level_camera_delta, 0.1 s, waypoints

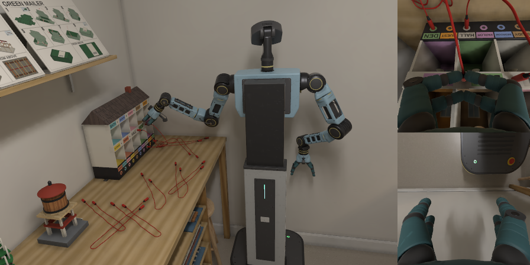R 575 1022 1787, 0 100 0, -96 0 27, 112, tips 19 -66 131, 19 66 131, -19 66 131, -19 -66 131. L -388 653 1898, -66 72 21, -30 0 -95, 2, tips 19 9 109, 19 -10 109, -19 -5 108, -19 5 108. Base. Camera 1681, -3 36 93, 100 8 0

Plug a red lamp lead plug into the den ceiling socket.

R500500501r500500500 L494501502500500500498t500490492i500515487m500513489r500487489 B499500500
